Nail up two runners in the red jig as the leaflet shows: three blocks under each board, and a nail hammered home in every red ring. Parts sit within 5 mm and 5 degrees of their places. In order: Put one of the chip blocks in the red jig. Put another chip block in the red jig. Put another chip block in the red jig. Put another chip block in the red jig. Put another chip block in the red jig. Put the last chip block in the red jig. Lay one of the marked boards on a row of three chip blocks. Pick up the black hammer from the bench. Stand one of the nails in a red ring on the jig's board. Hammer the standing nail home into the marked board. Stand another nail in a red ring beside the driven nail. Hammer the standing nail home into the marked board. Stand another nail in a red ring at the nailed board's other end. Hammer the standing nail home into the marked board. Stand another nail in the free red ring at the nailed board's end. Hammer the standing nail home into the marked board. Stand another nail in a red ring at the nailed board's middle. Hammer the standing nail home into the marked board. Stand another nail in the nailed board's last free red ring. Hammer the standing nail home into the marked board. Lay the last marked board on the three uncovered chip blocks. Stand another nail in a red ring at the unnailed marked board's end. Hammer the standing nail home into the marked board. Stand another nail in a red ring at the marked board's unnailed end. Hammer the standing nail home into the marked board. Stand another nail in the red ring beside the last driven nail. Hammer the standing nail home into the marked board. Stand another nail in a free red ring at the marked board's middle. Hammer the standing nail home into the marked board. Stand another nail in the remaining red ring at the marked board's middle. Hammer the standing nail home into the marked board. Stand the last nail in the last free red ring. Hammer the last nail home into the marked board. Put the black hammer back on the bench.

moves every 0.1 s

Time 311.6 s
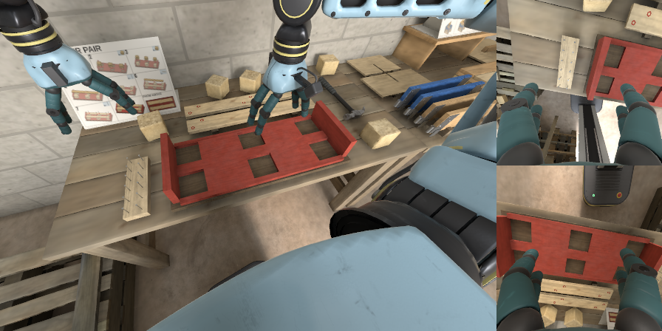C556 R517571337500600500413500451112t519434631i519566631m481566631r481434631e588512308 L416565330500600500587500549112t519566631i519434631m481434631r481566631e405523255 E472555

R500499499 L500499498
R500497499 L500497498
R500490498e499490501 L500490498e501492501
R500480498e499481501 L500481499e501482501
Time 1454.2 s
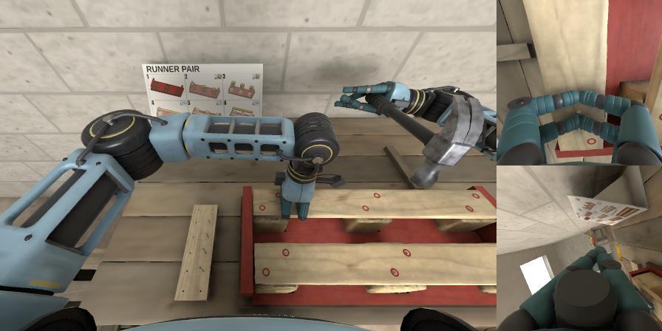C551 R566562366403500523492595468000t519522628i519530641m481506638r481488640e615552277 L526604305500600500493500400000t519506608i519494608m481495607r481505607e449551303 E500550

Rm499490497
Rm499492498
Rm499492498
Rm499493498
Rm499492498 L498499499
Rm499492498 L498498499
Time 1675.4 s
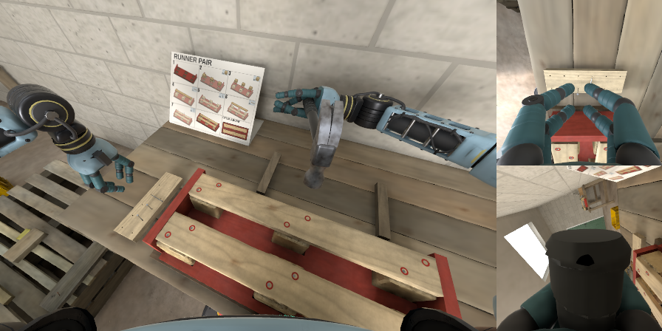C551 R522562360402497520491595469000t518524626i519534641m481509639r481490639e612553282 L414597316505600499537499593013t519515631i519486631m481486631r481514631e375549250 E500550

hold
L500499499
Rm500492498
Rm500493499
hold
L500499498
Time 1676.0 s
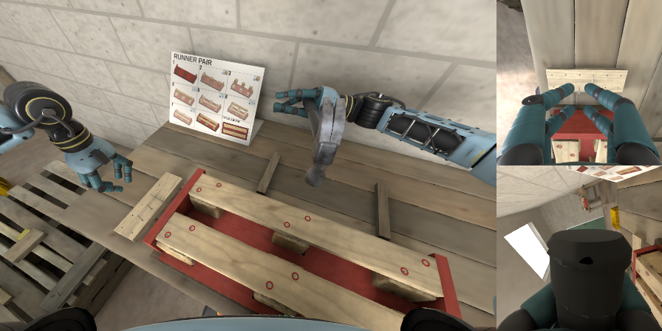C551 R522562360402497520491595469000t518524626i519534641m481514640r481490639e612553282 L414597316505600498537500593013t519515631i519486631m481486631r481514631e375549249 E500550

Rm500491498
Rm500490498
hold
Rm500488497
hold
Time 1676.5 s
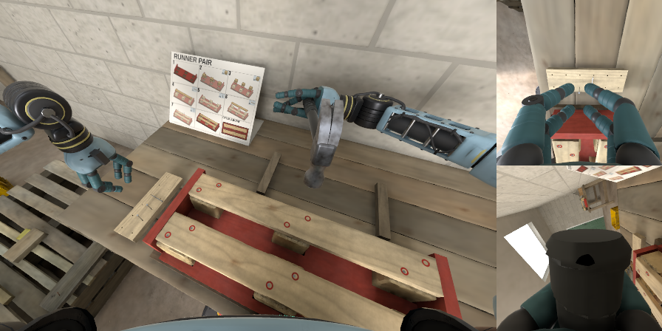C551 R522562360402497520491595469000t518524626i519534641m481511640r481490639e612553282 L414597316505600498537500593013t519515631i519486631m481486631r481514631e375549249 E500550

Rm500488497
hold
Rm500491498
Rt501532463
hold
Rm500491498
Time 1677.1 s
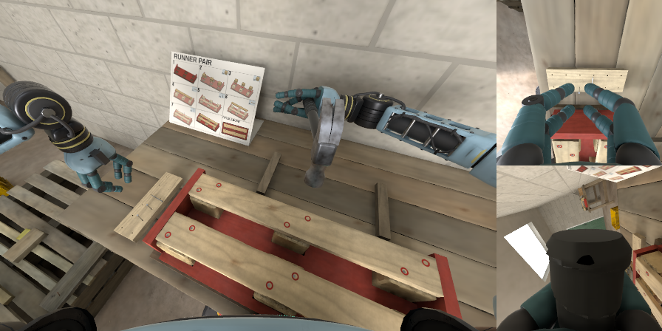C551 R522562360402497520491595469000t519524626i519534641m481510640r481490639e612553282 L414597316505600498537500593013t519515631i519486631m481486631r481514631e375549249 E500550

Rt500532463 L502503498
Rm500491498 L504510497
L508521496
Rm500491498 L512534494
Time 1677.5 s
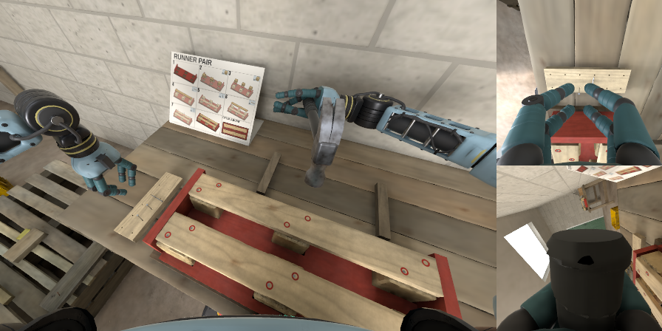C551 R522562360402497520491595469000t519524626i519534641m481511640r481490639e612553282 L416601315505600498537500593013t519515631i519485631m481486631r481514631e375550249 E500550

L514542493
Rm500491498 L513543493e501504504
L509538494e501503505
L505530496
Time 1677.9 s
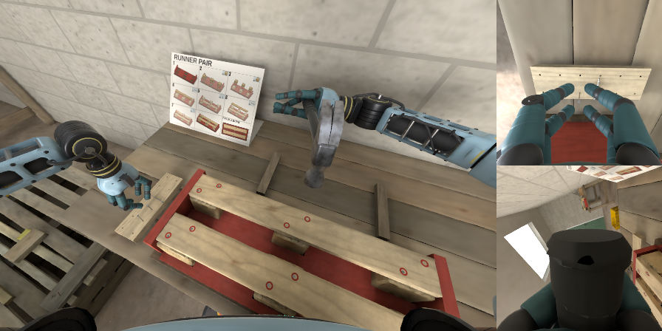C551 R522563360402497520491595469000t519524626i519534641m481511640r481490639e612553282 L420617314505600498537500593013t519515631i519485631m481486631r481514631e375552251 E500550

L502525497
L501522499
Rt499532463 L500518499
hold
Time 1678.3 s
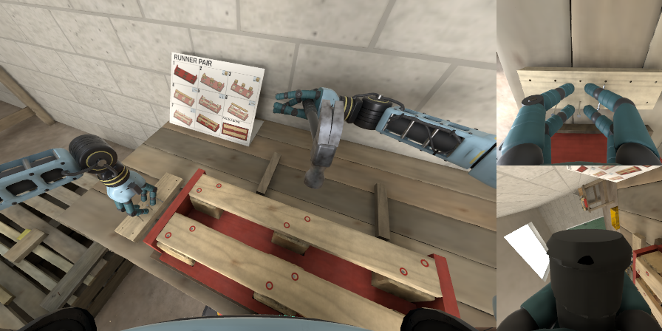C551 R522563360402497520491595469000t519524626i519534641m481511640r481490639e612553282 L420624313505600498537500593013t519515631i519485631m481486631r481514631e376553252 E500550

hold
L500500498
hold
Rt500532463m500491497 L500500499500501500500
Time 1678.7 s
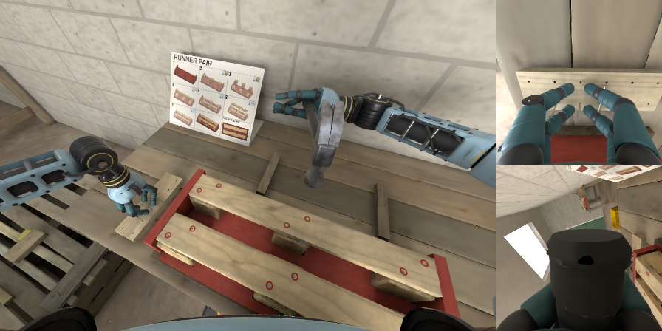C551 R522563360402497520491595469000t518524626i519534641m481511640r481490639e612553282 L420625313505600498537500593013t519515631i519485631m481486631r481514631e376554252 E500550

hold
Rm500491497 L500499499
hold
Rm500494499
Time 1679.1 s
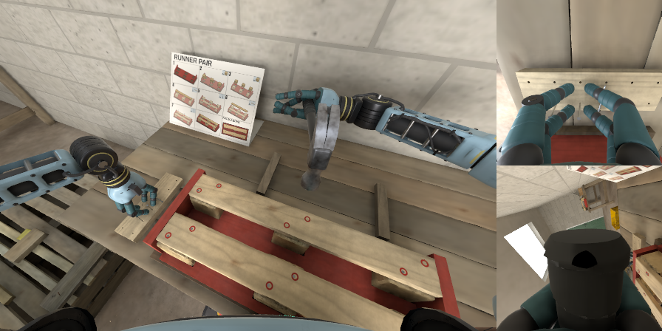C551 R522563360402497520491595469000t518524626i519534641m481508638r481490639e612553282 L420625313505600498538500592013t519515631i519485631m481486631r481514631e376554252 E500550

hold
Rm500495499
hold
hold
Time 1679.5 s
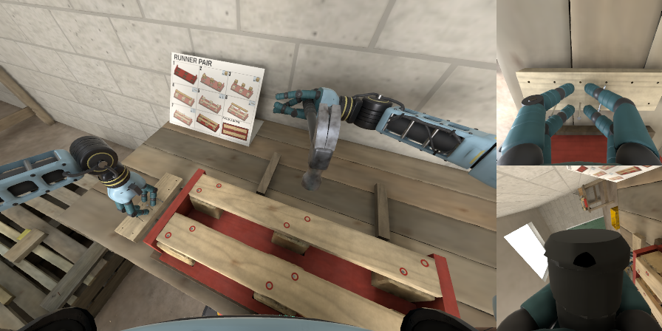C551 R522563360402497520491595469000t518524626i519534641m481510639r481490639e612553282 L420625313505600498538500592013t519515631i519485631m481486631r481514631e376554252 E500550

L500500499
L500501499
Rm500494499
hold
hold
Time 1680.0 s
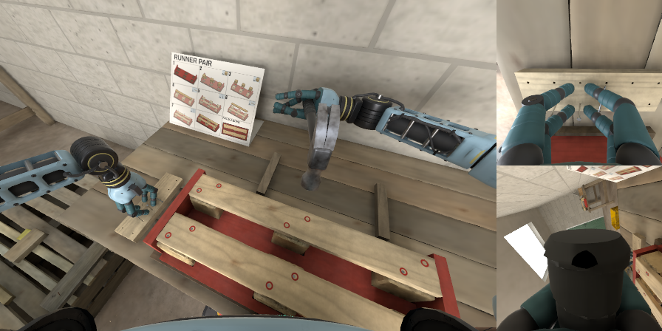C551 R522563360402497520491595469000t518524626i519534641m481511639r481490639e612553282 L420625314505600498538500592013t519515631i519485631m481486631r481514631e376554252 E500550

Lt500495500i500504500m500505500r500496500
Rt501532463m500492499
Rm500490498 Lt500495500i500504500m500505500r500496500
Lt500495500i500505500m500505500r500496500
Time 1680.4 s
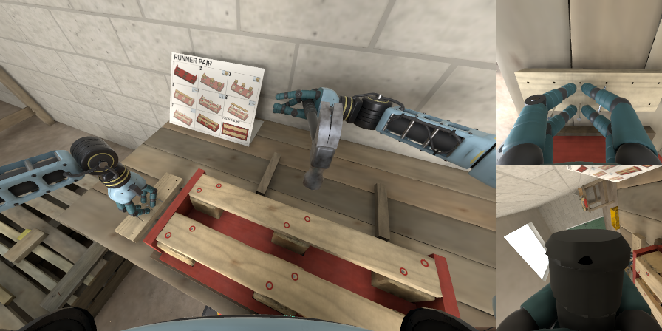C551 R522563360402497520491595469000t519524626i519534641m481513640r481490639e612553282 L420625313505600498538500592005t519510631i519489631m481490631r481511631e376554252 E500550

Lt500495500m500505500r500496500
Rt500532463m500489498 Lt500495500i500505500m500505500r500496500
Lt500499500i500503500m500501500r500499500
Lt500499499i500502499m500502499r500498499
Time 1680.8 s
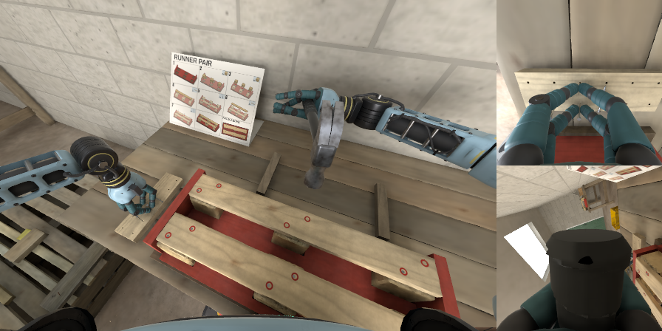C551 R522563360402497520491595469000t519524626i519534641m481512640r481490639e612553282 L420625313505600498538500592000t519506632i519492632m481493632r481509631e376554252 E500550

Rm500491498
hold
hold
L500497499
Rt499532463 L500493499
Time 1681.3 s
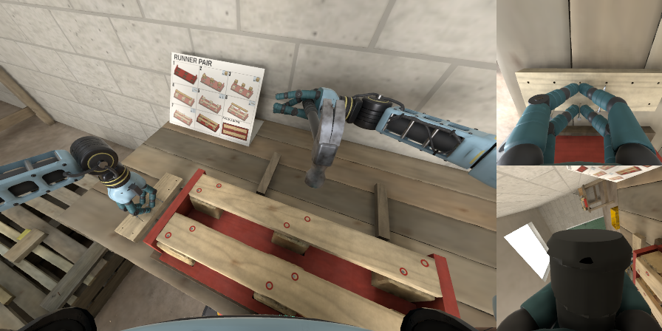C551 R522563360402497520491595469000t519524626i519534641m481513640r481490639e612553282 L420625313505600498538500592000t519506631i519492631m481493631r481509631e376554252 E500550

Rm500489498 L500487499
L499483499
L494483502
L487487505
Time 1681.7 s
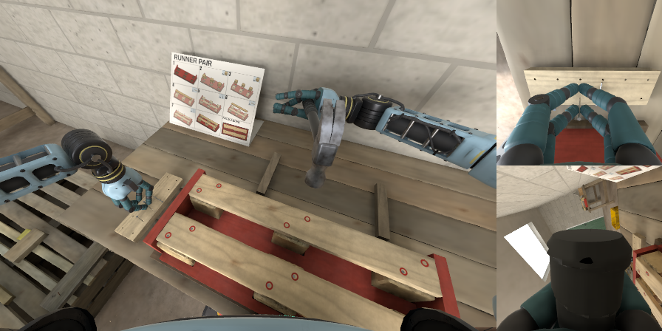C551 R522563360402497520491595469000t518524626i519534641m481513640r481490639e612553282 L419620314505600498538500592000t519506631i519492631m481493631r481509631e375553251 E500550

Rm500488497 L480493508
Rt500532463 L476497509
Rm500490497 L480502508
Rm500489496 L487505504
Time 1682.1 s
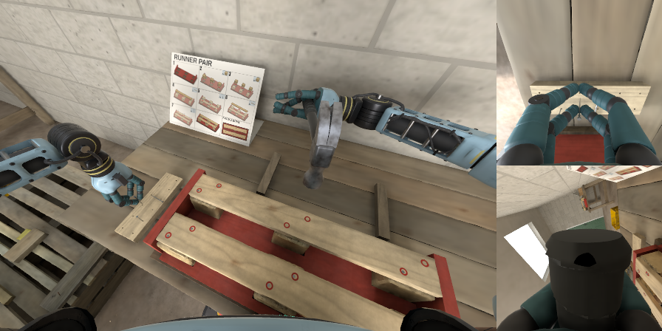C551 R522563360402497520491595469000t518524626i519534641m481509639r481490639e612553282 L411619317505600498538500592000t519506631i519492631m481493631r481509631e375553250 E500550

L495505501
hold
Rm500494499 L500500499
hold
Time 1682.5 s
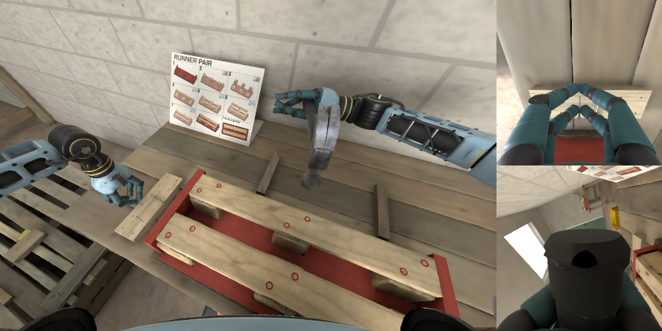C551 R522563360402497520491595469000t518524626i519534641m481507638r481490639e612553282 L411620317505600498538500592000t519506631i519492631m481493631r481509631e375553250 E500550

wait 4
Rm500491498
hold
hold
hold
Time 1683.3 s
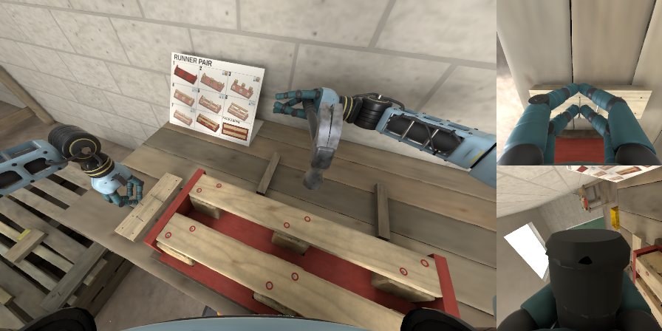C551 R522563360402497520491595469000t518524626i519534641m481509639r481490639e612553282 L411620317505600498538500592000t519506631i519492631m481493631r481509631e375553250 E500550

Rt501532463m500489498 L500500499
L500501499
Rm500490498 L500502498
Rt500532463
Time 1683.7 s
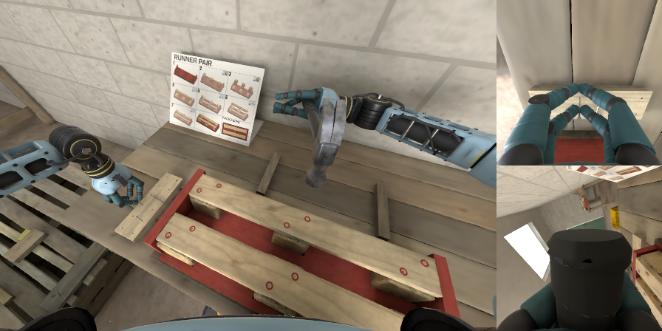C551 R522563360402497520491595469000t519524626i519534641m481511640r481490639e612553282 L410621317505600498538500592000t519506631i519492631m481493631r481509631e375553250 E500550

Rm500487497
hold
hold
Rm500486496
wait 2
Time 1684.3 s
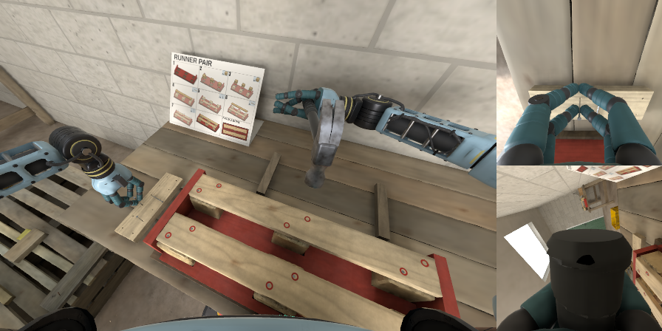C551 R522563360402497520491595469000t519524626i519534641m481507639r481490639e612553282 L410621317505600498538500592000t519506631i519492631m481493631r481509631e375553250 E500550

Rm500493498
hold
Rm500495499
Rt499532463m500495499 L501500500
L501501500
Rm500493498
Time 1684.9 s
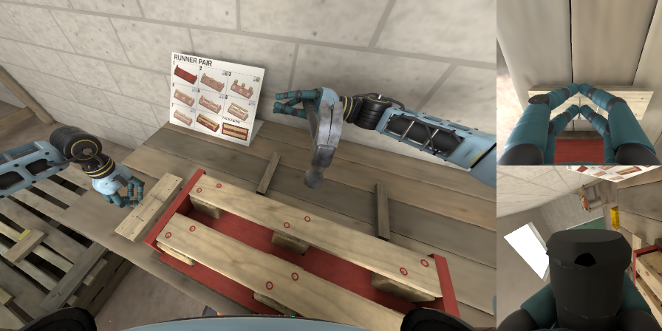C551 R522563360402497520491595469000t518524626i519534641m481510640r481490639e612553282 L411621318505600498538500592000t519506631i519492631m481493631r481509631e375553250 E500550

hold
hold
Rt500532463
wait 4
L500500499
L500501498
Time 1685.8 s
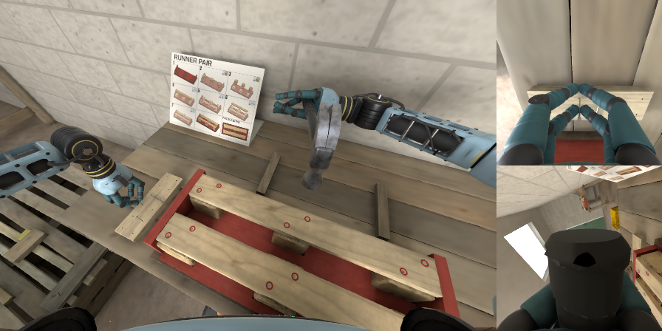C551 R522563360402497520491595469000t518524626i519534641m481509639r481490639e612553282 L411621318505600498538500592000t519506631i519492631m481493631r481509631e375553250 E500550

hold
hold
hold
hold
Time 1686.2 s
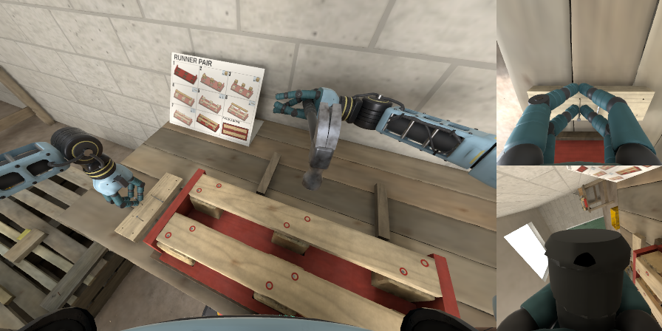C551 R522563360402497520491595469000t518524626i519534641m481509639r481490639e612553282 L411622317505600498538500592000t519506631i519492631m481493631r481509631e375553250 E500550

hold
L500500499
hold
hold
Rt501532463 L500500499
hold
hold
Rt500532463 L500500499
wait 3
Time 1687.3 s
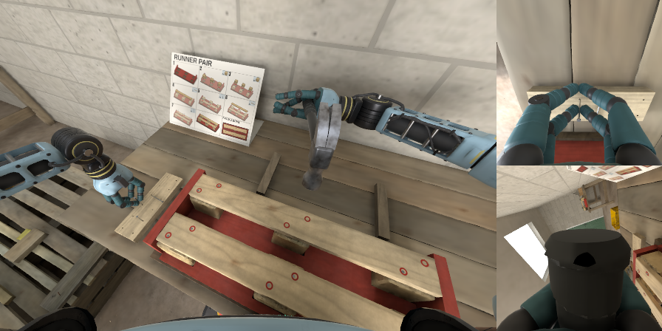C551 R522563360402497520491595469000t519524626i519534641m481509639r481490639e612553282 L411622317505600498538500592000t519506631i519492631m481493631r481509631e375553250 E500550

L500499498
L500498498
L500497498
hold
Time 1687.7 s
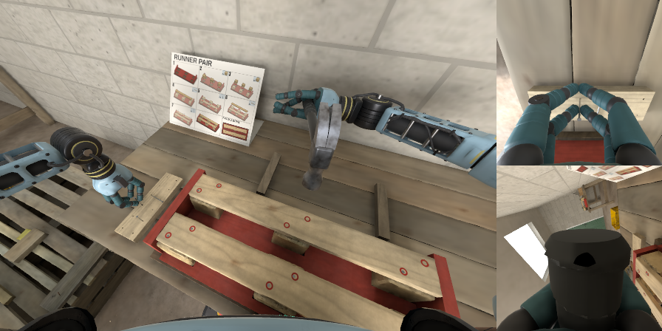C551 R522563360402497520491595469000t519524626i519534641m481509639r481490639e612553282 L411621317505600498538500592000t519506631i519492631m481493631r481509631e375553250 E500550

hold
hold
Rt499532463m499492499
hold
Rm499490498
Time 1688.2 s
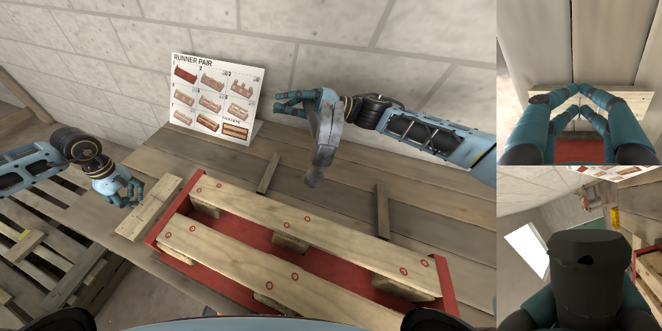C551 R522563360402497520491595469000t518524626i519534641m481512640r481490639e612553282 L411621317505600498538500592000t519506631i519492631m481493631r481509631e375553250 E500550

Rm499490498
Rm499488497
Rt500532463
L499500499
Rm499491498 L499501499
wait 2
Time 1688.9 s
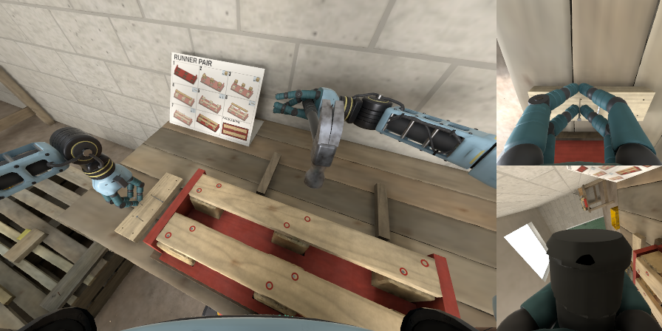C551 R522563360402497520491595469000t518524626i519534641m481511640r481490639e612553282 L410622317505600498538500592000t519506631i519492631m481493631r481509631e375553250 E500550

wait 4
Rm499488497
hold
hold
L501500499
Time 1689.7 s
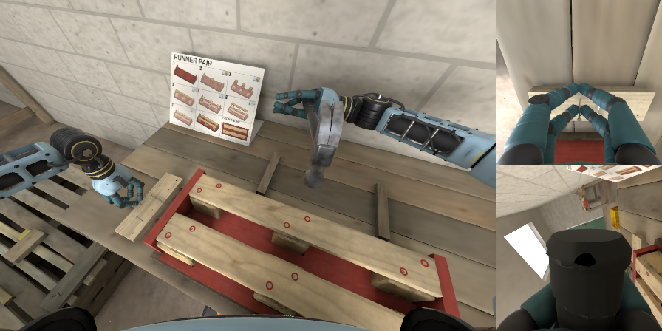C551 R522563360402497520491595469000t518524626i519534641m481509639r481490639e612553282 L410622317505600498538500592000t519506631i519492631m481493631r481509631e375553250 E500550

hold
Rt501532463m499493498
hold
Rm499493499
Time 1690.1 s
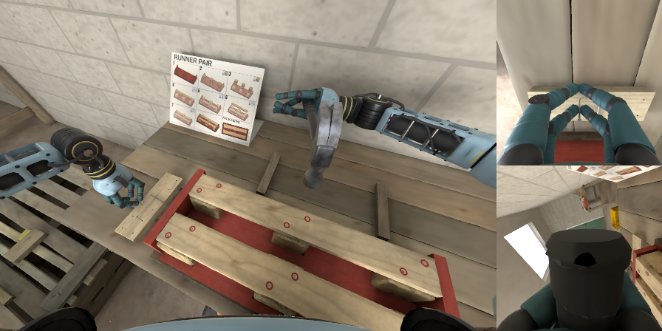C551 R522563360402497520491595469000t519524626i519534641m481509639r481490639e612553282 L410622317505600498538500592000t519506631i519492631m481493631r481509631e375553250 E500550

Rt500532463
Rm499493499
Rm499493499
Rm499493499
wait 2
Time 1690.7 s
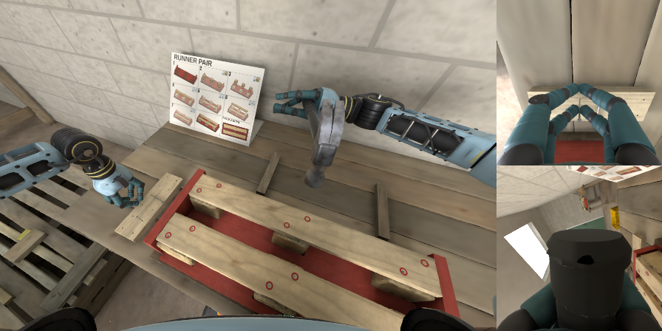C551 R522563360402497520491595469000t519524626i519534641m481514640r481490639e612553282 L410622317505600498538500592000t519506631i519492631m481493631r481509631e375553250 E500550

Rm499491498
Rm499490498
Rm499490498 L500499499
Rm499488498 L500498499
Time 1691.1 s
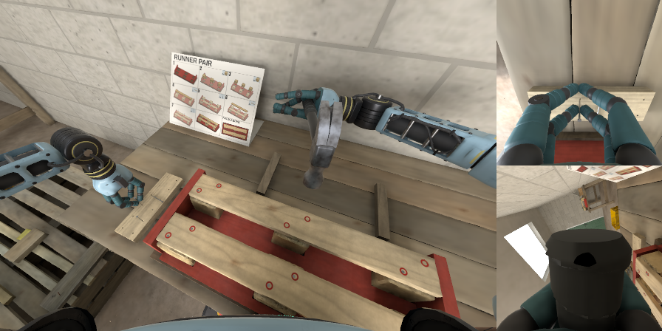C551 R522563360402497520491595469000t519524626i519534641m481513640r481490639e612553282 L410622317505600498538500592000t519506631i519492631m481493631r481509631e375553250 E500550

Rt499532463
Rm499489498
Rm499490498
Rm499490498
Rm499489498
Rt500532463
Rm499489497
Rm499489497
